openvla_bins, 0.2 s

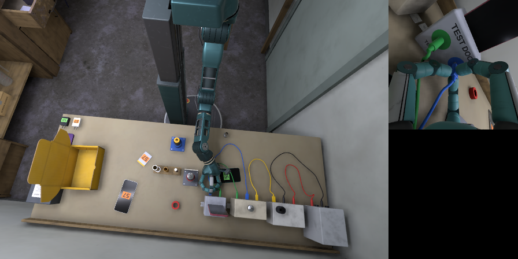R 81 323 979, -5 100 -5, -86 -7 -50, 8, tips 0 -12 135, 12 7 137, -10 6 135. Base. Camera 1072, 1 -30 -95

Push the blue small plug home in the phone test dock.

128 130 129 128 128 128 0 128 128 128 128 128 128 128 128 128 128 128 128
